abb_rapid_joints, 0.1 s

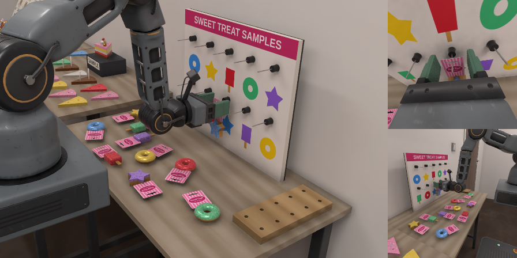R joints -20 61 112 21 -82 -3, 595 121 146, 100 -1 -2, -1 -100 0, 58. Torso joints 542. Camera -63 -700 571, 52 73 -43, 82 -57 3
MoveAbsJ [-19.5,60.5,112.2,20.5,-82.3,-2.8], vmax, fine, tool0;
g_MoveTo 57.6;
Set_torso [541.5];

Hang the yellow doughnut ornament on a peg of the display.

MoveAbsJ [-19.6,60.5,112.3,20.5,-82.3,-2.8], vmax, fine, tool0;
g_MoveTo 61.7;
